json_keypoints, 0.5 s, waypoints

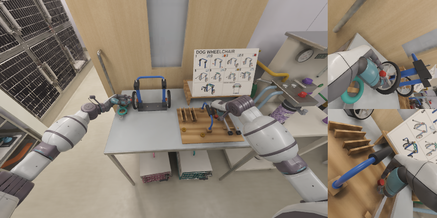R 631 -385 909, 9 -24 -97, 95 31 1, 17, tips 21 32 153, 23 84 155, 9 54 93. L 760 202 961, 1 -100 -8, -97 -3 25, 17, tips 19 -32 153, 23 -83 154, 9 -55 83. Head -3 47. Camera 125 -4 1536, 68 -3 -73, -5 -100 0
{"right": {"points": [620.8, -356.2, 1025.2, 613.5, -390.3, 908.8, 649.0, -378.8, 909.2], "thumb": [21.3, 31.6, 152.8], "index": [22.8, 84.2, 154.5], "middle": [8.8, 54.2, 92.7]}, "left": {"points": [758.2, 321.9, 969.9, 741.9, 201.7, 965.4, 777.4, 202.8, 956.1], "thumb": [19.1, -31.7, 152.8], "index": [22.8, -83.1, 154.1], "middle": [8.8, -54.6, 83.3]}, "head": [-0.051, 0.820]}

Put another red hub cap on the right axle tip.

{"right": {"points": [620.3, -356.3, 1023.2, 612.5, -390.6, 906.9, 648.7, -378.9, 907.2], "thumb": [21.3, 30.7, 153.8], "index": [22.6, 84.3, 154.2], "middle": [8.6, 54.2, 93.4]}, "left": {"points": [758.4, 321.9, 969.9, 740.8, 201.7, 965.7, 778.8, 202.9, 955.8], "thumb": [21.1, -30.5, 152.7], "index": [22.5, -85.0, 154.3], "middle": [8.8, -54.2, 93.0]}}
